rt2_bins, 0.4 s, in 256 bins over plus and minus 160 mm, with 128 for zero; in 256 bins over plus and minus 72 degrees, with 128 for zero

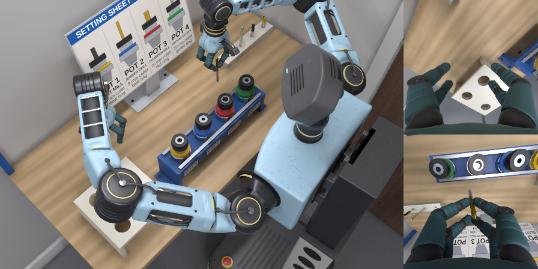R 423 -124 271, 1 0 -100, 16 99 0, 2, tips 18 -7 130, 19 11 131, -19 6 130, -19 -4 130. L 537 229 203, 0 0 -100, -83 -56 0, 70, tips 19 43 131, 19 -43 131, -19 -43 131, -19 43 131. Base. Camera -91 585 1301, 32 -41 -86, -78 -62 0

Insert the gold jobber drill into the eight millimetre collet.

0 101 195 141 128 128 165 255 128 128 128 128 128 128 128 128 128 128 128 128 128 128 128 128 128 128 96 128 128 128 128 128 128 128 128 128 128 128 128 128 128 128
